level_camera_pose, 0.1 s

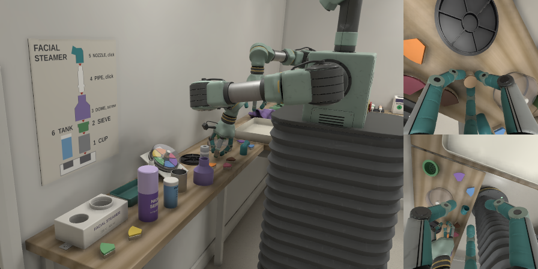R 252 303 1550, 0 100 0, 79 0 -62, 62, tips 0 -39 146, 34 19 146, -34 19 146. L 84 472 1377, -23 96 16, -72 -28 63, 21, tips 0 17 146, 17 -10 147, -17 -10 147. Base. Camera 502, 1 28 96, 100 -4 0
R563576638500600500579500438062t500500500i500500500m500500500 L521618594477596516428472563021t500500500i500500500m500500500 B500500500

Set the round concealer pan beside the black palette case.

L521618594476596515428472564007t500495498i492505496m508505496
